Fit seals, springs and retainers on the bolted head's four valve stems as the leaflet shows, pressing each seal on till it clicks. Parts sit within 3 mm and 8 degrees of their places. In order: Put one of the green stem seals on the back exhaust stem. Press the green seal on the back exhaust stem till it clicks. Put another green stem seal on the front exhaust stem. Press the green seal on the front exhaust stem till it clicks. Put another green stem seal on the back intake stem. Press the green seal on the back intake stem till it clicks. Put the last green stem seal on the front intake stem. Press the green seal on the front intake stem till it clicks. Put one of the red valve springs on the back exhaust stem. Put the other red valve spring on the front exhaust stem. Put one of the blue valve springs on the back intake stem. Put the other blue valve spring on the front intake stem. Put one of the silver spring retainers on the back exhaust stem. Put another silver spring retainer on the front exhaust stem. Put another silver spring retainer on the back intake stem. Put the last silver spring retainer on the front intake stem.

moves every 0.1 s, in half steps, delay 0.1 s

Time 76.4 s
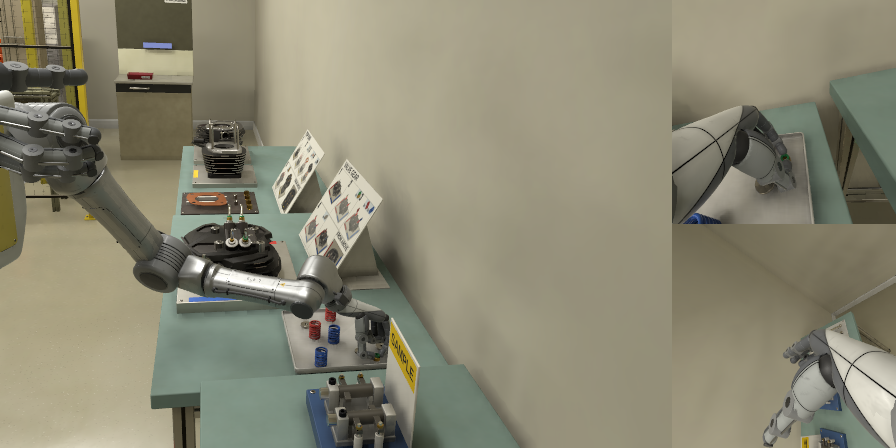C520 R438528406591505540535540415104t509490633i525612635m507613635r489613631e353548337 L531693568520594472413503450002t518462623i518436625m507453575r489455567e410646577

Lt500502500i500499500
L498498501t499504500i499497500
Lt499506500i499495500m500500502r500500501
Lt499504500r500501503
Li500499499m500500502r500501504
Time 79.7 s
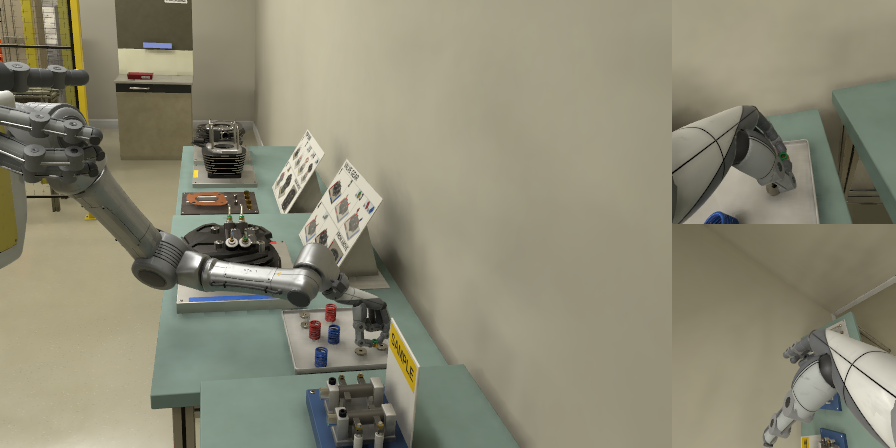C520 R438528406591505540535540416104t509490633i525612635m507613635r489613631e353548337 L528684569521594474414505449002t518462622i518434624m507453575r489456567e407645581

L424424549511492502500
L421428554514492502500
L419436555514492502500
L415440556514492502500
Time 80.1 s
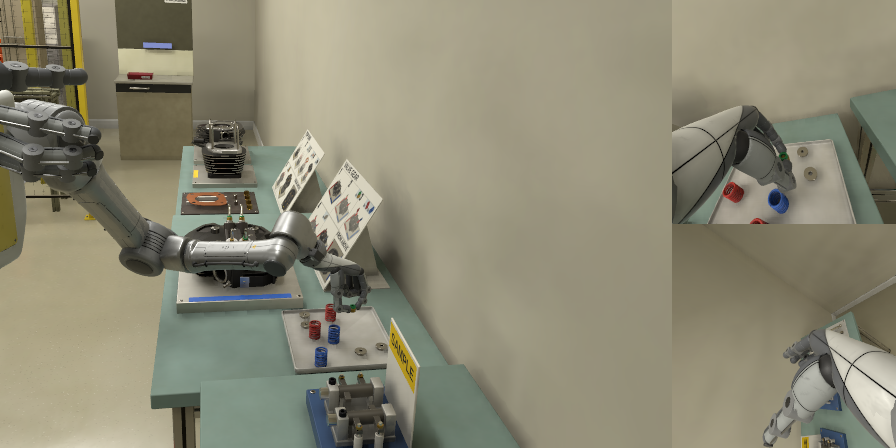C520 R438528406591505540535540415104t509490633i525612635m507613635r489613631e353548337 L514668579522596483417509445003t518462622i518434624m507453575r489456567e397643592

L412444560514492502500e437478550
L411446561514492502500e436474548
L410448564516492501500e433474543
L410452564516492501500e431474537
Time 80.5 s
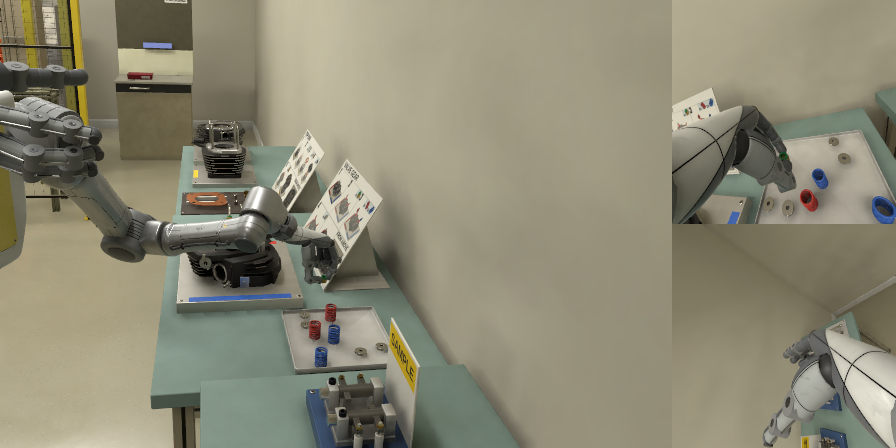C520 R438528406591505540535540416104t509490633i525612635m507613635r489613631e353549337 L497656592522597493420514442003t518462623i518434624m507453575r489456567e383639601

L410456564514490502500e427474532
L409460565514490502500e425472529
L408464568514490502500e420470525
L408466568516492501500
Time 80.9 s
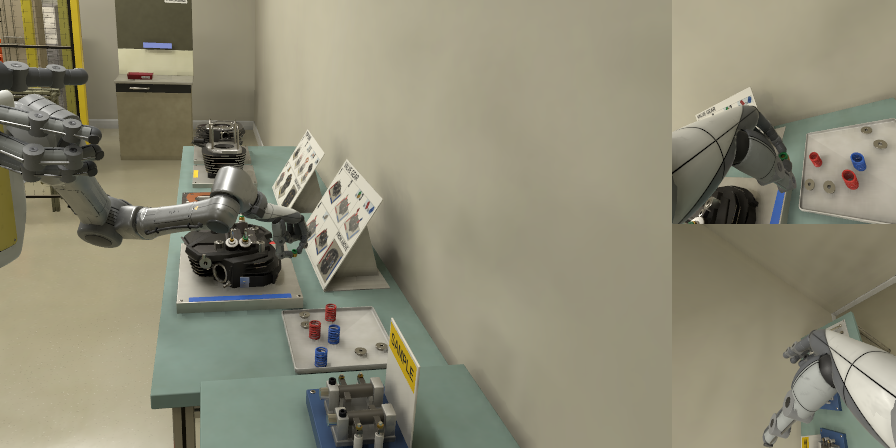C520 R438528406591505540535540416104t509490633i525612635m507613635r489613631e353549337 L479647605522597505424520438003t518462623i518434624m507453575r489456567e367634608

L408468571516492501500
L408474571516492501500
L409482572514490502500e410468501
L412490573516490501500t499497499i501504498m500500499r500499499e409468493
